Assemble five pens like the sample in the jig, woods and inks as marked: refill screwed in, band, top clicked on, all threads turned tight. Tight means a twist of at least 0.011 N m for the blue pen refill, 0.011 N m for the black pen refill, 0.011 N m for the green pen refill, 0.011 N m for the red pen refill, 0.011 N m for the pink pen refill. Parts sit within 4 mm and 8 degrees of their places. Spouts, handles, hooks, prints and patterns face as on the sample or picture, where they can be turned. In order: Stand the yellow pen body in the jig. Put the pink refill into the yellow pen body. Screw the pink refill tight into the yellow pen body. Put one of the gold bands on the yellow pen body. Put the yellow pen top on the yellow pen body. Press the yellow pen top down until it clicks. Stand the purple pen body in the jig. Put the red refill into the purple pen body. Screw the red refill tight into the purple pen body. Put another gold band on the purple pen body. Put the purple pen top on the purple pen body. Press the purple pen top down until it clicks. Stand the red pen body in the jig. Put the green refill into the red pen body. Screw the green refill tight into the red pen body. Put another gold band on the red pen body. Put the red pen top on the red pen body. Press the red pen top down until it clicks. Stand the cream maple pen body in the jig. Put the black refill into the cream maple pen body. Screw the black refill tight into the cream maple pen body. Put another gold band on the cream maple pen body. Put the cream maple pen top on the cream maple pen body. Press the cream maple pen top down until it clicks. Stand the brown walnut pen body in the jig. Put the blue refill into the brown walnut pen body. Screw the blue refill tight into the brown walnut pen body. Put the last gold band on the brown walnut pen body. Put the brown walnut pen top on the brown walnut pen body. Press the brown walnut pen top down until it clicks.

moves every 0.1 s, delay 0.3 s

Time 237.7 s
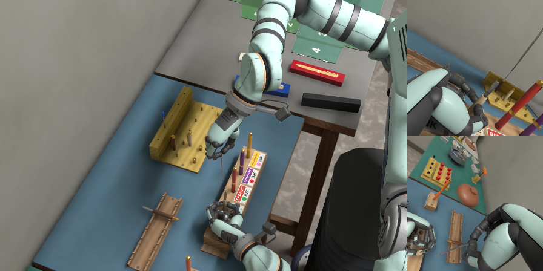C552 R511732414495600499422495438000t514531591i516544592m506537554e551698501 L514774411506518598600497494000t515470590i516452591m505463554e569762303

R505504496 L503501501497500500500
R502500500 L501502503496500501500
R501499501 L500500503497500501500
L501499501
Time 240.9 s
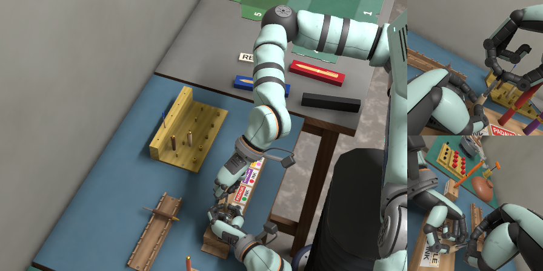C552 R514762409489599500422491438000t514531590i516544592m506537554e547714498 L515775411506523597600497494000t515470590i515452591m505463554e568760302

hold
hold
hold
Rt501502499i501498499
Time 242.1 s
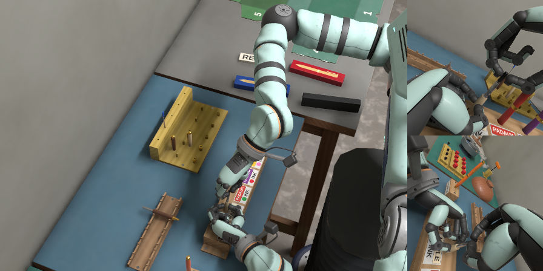C552 R515762410489599500422491438000t514529590i516546592m506537554e548714499 L515775411506522597600497494000t515470590i515452591m505463554e568760302

Rm500500505
R501499501500498497500m500500504
R500500501501494491500
R498500502501486490500
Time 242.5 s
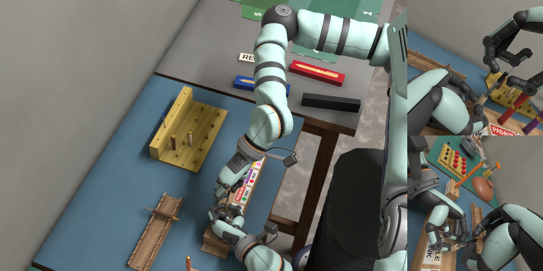C552 R515762410489599500422491438005t514527590i515552592m506537558e548714499 L515775411506522597600497494000t515470590i515452591m505463554e568760302

R496500504500476495500
R494501503500468499500
R494500497500462500500
R497499489500459501500
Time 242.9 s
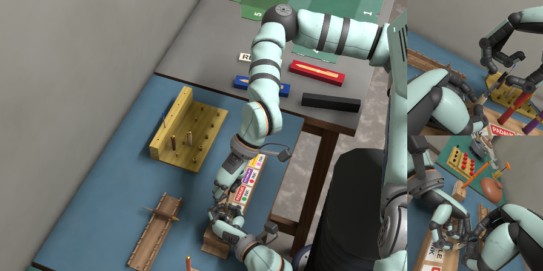C552 R515762410499600500429500429005t514527590i515552592m506537562e548715499 L515775411506522597600497494000t515470590i515452591m505463554e568760302

R501498482500461501500
R504499482499470500500
R505500487499483500500
R507501494500493501500
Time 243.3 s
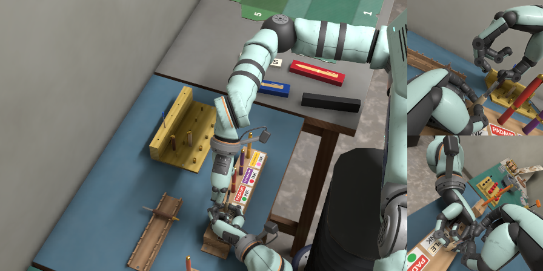C552 R512763408500600501476501403005t514527590i515552592m506537562e547723497 L515775411506523597600497494000t515470590i515452591m505463554e568760302

R510500500
R510499503
R505499505t501500500
R502499507
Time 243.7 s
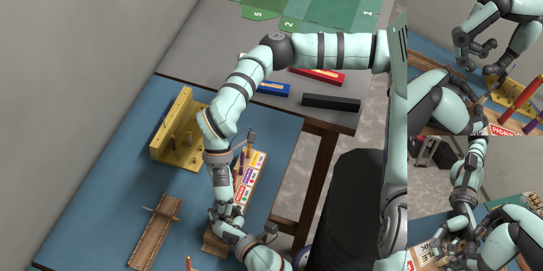C552 R514763402500600500507500400005t514527590i515552592m506537562e546726488 L515775411506522597600497494000t515470590i515452591m505463554e568760302

R502499509t504499500
R502499509
R502499508t504498501
R500499506
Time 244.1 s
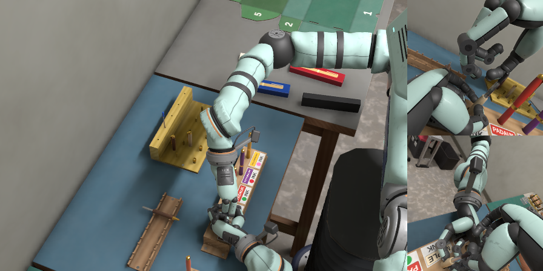C552 R515764403500600500507500400004t512528590i515552592m506537562e546726490 L515775411506522597600497494000t515470590i515452591m505463554e568760302

R495499503t505497502
R495498497
R499497489t503497501
R504497488t500499500
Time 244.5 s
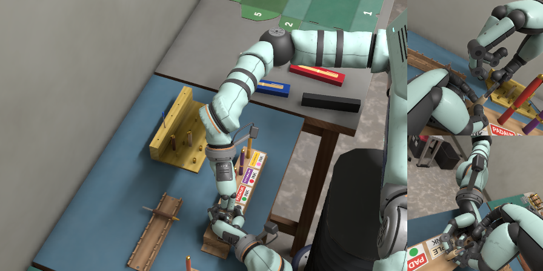C552 R515764406500600500507500400003t513529590i515552592m506537562e546727492 L515775411506522597600497494000t515470590i515452591m505463554e568760302

R510498494t498500500
R510499501 Lt500498499i501505497
R506499505t499502499
R503499507
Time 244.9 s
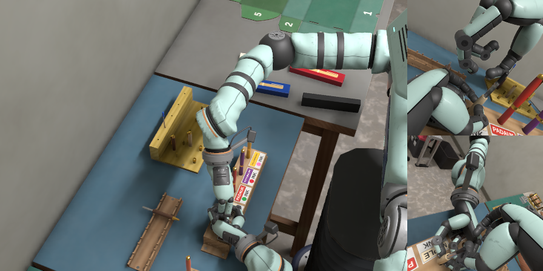C552 R514763403500600500507500400006t517526591i515552592m506537562e546726488 L515775411506522597600497494000t515470590i515452591m505463554e568760302

R502499508t503502499
R502500509
R502500509t504499501
R499499507
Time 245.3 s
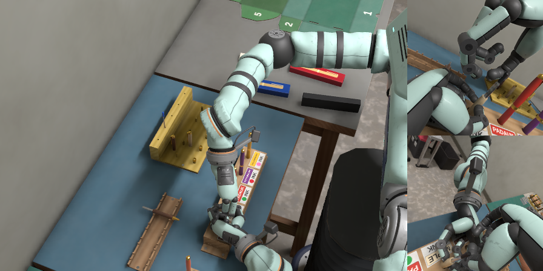C552 R515764404500600500507500400004t512527590i515552592m506537562e546726490 L515775411506522597600497494001t515471590i515452591m505463554e568760302

R494498503t504496502
R494498501t504496502
R497498501
Rt499499500
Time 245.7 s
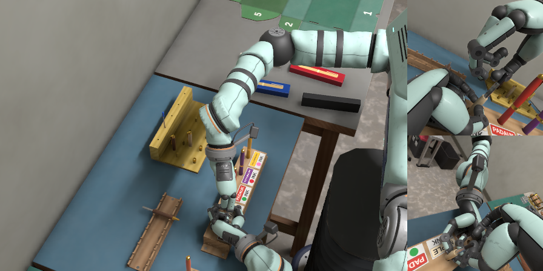C552 R515764406500600500507500400002t513530589i515552592m506537562e546727492 L515775411506522597600497494001t515471590i515452591m505463554e568760302

hold
hold
R503498493t499500500
R505498486
R509498490
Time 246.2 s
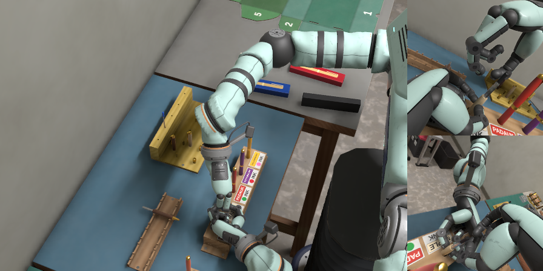C552 R513764406500600500507500400005t516527591i515552592m506537562e546727491 L515775411506523597600497494001t515471590i515452591m505463554e568760302

R511498497
R508499503
R504499506t501501500
R502499508t503501500
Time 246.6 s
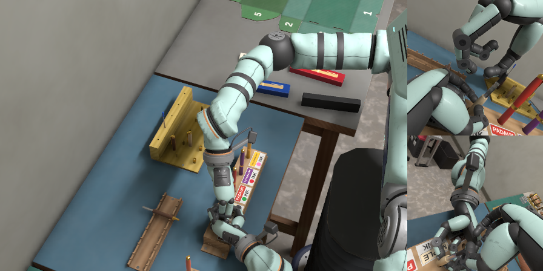C552 R514764402500600500507500400005t515526591i515552592m506537562e546726488 L515775411506522597600497494001t515471590i515452591m505463554e568760302

R502499509
R502499509t504499500
R501500508
R498499505t504497501
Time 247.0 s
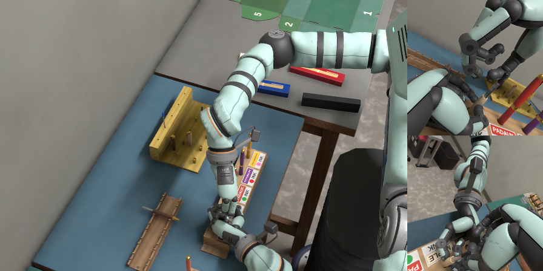C552 R515764404500600500507500400004t512528590i515552592m506537562e546727491 L515775411506522597600497494001t515471590i515452591m505463554e568760302

R494498500t505496501
R496498492
R502497487t501498501
R508497491t498500500
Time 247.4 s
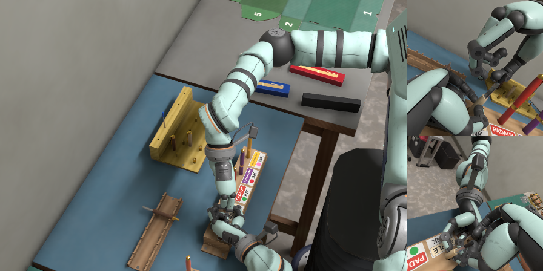C552 R514764406500600500507500400002t514529589i515552592m506537562e546727492 L515775411506523597600497494001t515471590i515452591m505463554e568760302

R511498498
R508499504t498501500
R504499506
R502499507t502501500
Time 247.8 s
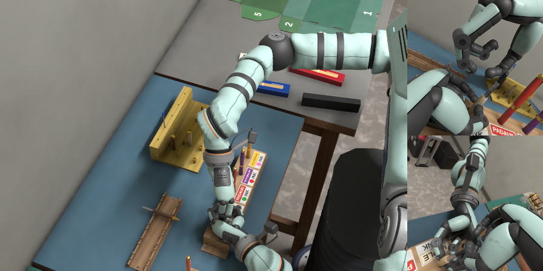C552 R514763402500600500507500400006t516526591i515552592m506537562e546726488 L515775411506522597600497494001t515471590i515452591m505463554e568760302

R502500509t503500500
R502500509
R501499508t504498501
R497499505t505497502
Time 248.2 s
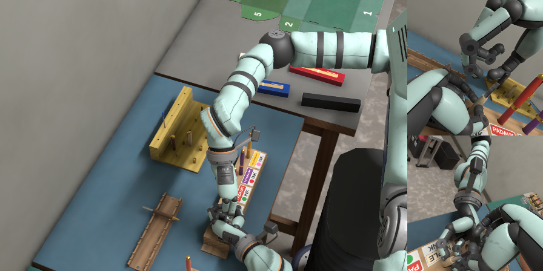C552 R515764404500600500507500400004t512528590i515552592m506537562e546727491 L515775411506522597600497494001t515471590i515452591m505463554e568760302

R494499500
R496498492t504497502
R501497487t501498501
R508497491t499500500
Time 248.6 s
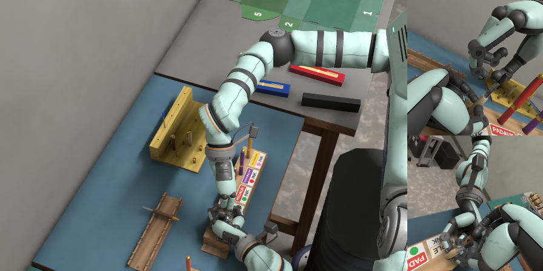C552 R514764406500600500507500400003t514529590i515552592m506537562e546727492 L515775411506523597600497494001t515471590i515452591m505463554e568760302

R512498498t498500499
R508498504t498501499
R504499506
R502499508
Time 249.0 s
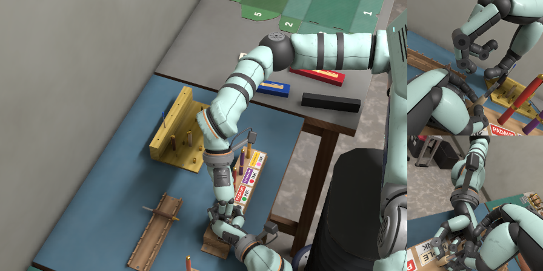C552 R514764402500600500507500400006t516526591i515552592m506537562e546727488 L515775411506522597600497494001t515471590i515452591m505463554e568760302

R502499509t503500500
R502500509t503498501
R501499509t504496501
R496499506t504494502
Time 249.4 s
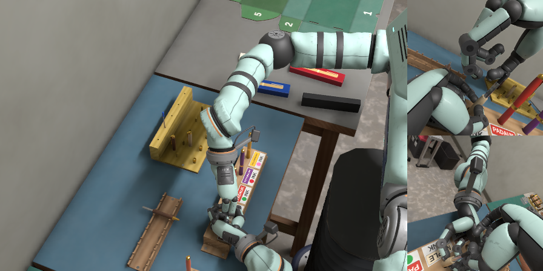C552 R515764404500600500507500400003t512529590i515552592m506537562e546727491 L515775411506522597600497494001t515471590i515452591m505463554e568760302

R492499503t504492503
R495498502t503492503
Rt500497501
R501498501t498501500
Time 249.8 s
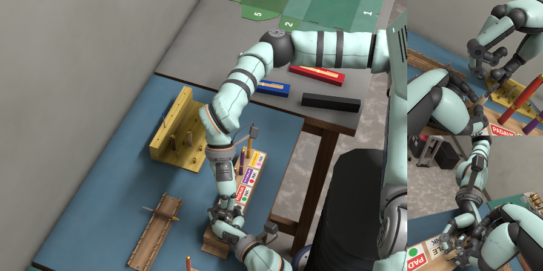C552 R514764406500600500507500400000t515532588i515552592m506537562e546727492 L515775411506522597600497494001t515471590i515452591m505463554e568760302

hold
R501498499
R503498492
R505497487t500501500
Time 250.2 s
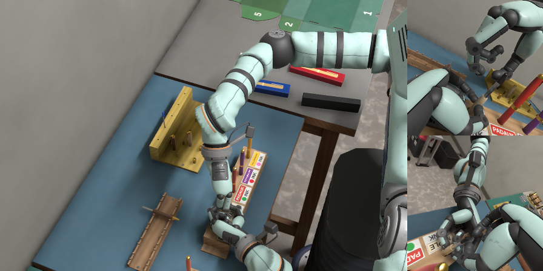C552 R513764406500600500507500400007t516525591i515552592m506537562e546727491 L515775411506523597600497494001t515471590i515452591m505463554e568760302

R509498491
R511499498
R507499504
R504499506
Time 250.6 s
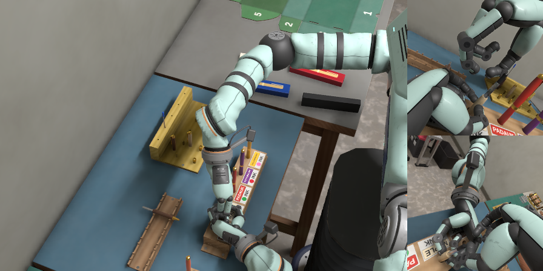C552 R513763403500600500506500400005t515526591i515552592m506537562e546727488 L515775411506523597600497494001t515471590i515452591m505463554e568760302

R503499508
R502499509
R502499509t504497501
R501499509t504495501
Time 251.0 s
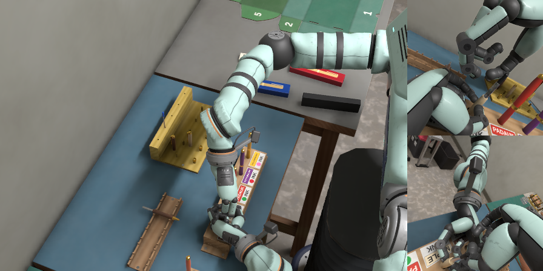C552 R515764403500600500507500400003t512528590i515552592m506537562e546727490 L515775411506522597600497494001t515471590i515452591m505463554e568760302

R497499506t504492502
R493499502t504490503
R496498495t503490503
R502497488t500496502
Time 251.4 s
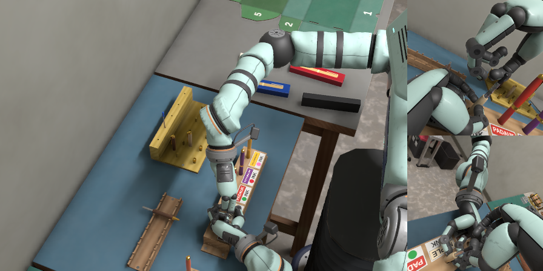C552 R515764405500600500507500400000t513533588i515552592m506537562e546727492 L515775411506522597600497494001t515471590i515452591m505463554e568760302

R507497490t498501500
R511498497t498503499
R508499504t498503499
R504499506t501504499
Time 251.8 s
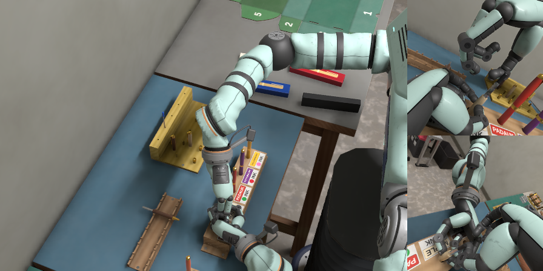C552 R513764403500600500507500400008t517524591i515552592m506537562e546727489 L515775411506523597600497494001t515471590i515452591m505463554e568760302

R502499507
R502499509
R502499509t503499500
R501500508t504497501
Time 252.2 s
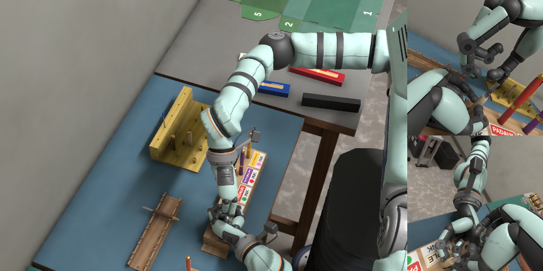C552 R515764403500600500507500400005t512527590i515552592m506537562e546727490 L515775411506523597600497494001t515471590i515452591m505463554e568760302

R497499506t504495502
R493498504t504493503
R494498502t503492503
Rt500495502
